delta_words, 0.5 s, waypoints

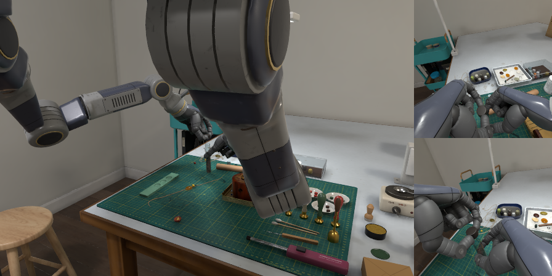R 6 327 914, -69 67 27, 35 -2 94, 2, tips 15 35 124, 16 60 125, 7 45 63, -10 43 56, -22 42 51. L 5 283 915, 44 88 -17, -35 0 -94, 6, tips 18 -32 106, 18 -61 107, 6 -45 63, -10 -43 56, -22 -42 51. Camera 401, 0 29 96, 100 0 0

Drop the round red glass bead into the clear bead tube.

R close 2t502514496i503487496m500500500r500500500l501499500 L left 14 down 2 away 6 close 6t501494497i501508496m500500500r500500500l500500500
